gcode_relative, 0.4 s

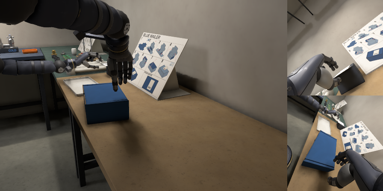R 513 -158 948, 0 0 -100, 33 94 0, 52, tips 15 13 124, 21 80 126, 4 80 125, -13 81 122, -28 82 109. L 563 478 887, 88 11 -46, -46 -6 -89, 29, tips 15 -25 124, 23 -69 125, 6 -68 125, -10 -40 66, -22 -39 60. Base. Camera 343 -860 1170, 33 88 -34, 94 -35 1

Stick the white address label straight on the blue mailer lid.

T1 G91 G1 X0.0 Y0.0 Z0.0 A0.0 B0.0 C0.0 S51.8
T2 G91 G1 X33.2 Y4.3 Z-5.7 A0.0 B-0.5 C-0.3 S29.0
